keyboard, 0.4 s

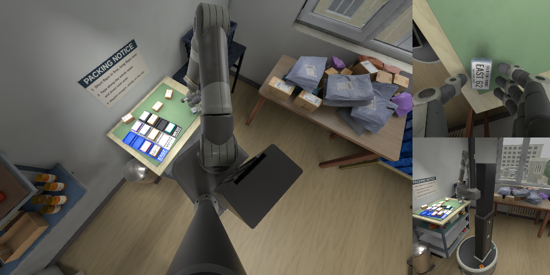R -83 913 613, 0 100 0, -48 0 88, 58, tips 0 -42 176, 30 40 178, 0 40 178, -30 40 178. Base. Camera 984, 0 93 36, 100 0 0

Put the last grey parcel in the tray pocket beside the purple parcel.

> f21
